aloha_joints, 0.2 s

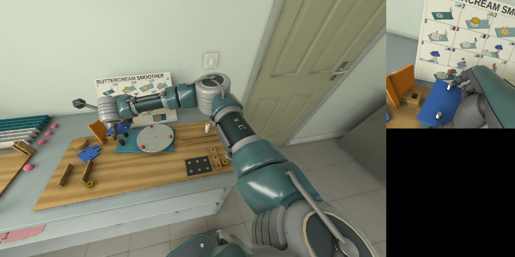R joints 94 18 -101 86 52 -68 114, 666 61 123, 17 34 -92, 89 -46 0, 54, tips 15 0 125, 15 93 126, 6 45 63, -10 43 56, -22 42 51. Torso joints 708. Base. Head -29 46. Camera 125 -41 551, 61 -33 -72, -48 -88 0
[1.641, 0.318, -1.757, 1.505, 0.914, -1.190, 1.987, 0.56, 0.015, 0.000, 0.125, 0.015, 0.093, 0.126, 0.006, 0.045, 0.063, -0.010, 0.043, 0.056, -0.022, 0.042, 0.051, 0.708, 0.000, 0.000, 0.000, -0.501, 0.801]

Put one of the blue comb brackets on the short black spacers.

[1.628, 0.316, -1.772, 1.499, 0.899, -1.175, 2.000, 0.40, 0.016, 0.023, 0.125, 0.016, 0.070, 0.126, 0.006, 0.045, 0.062, -0.010, 0.042, 0.056, -0.022, 0.041, 0.051, 0.705, 0.000, 0.000, 0.000, -0.499, 0.801]
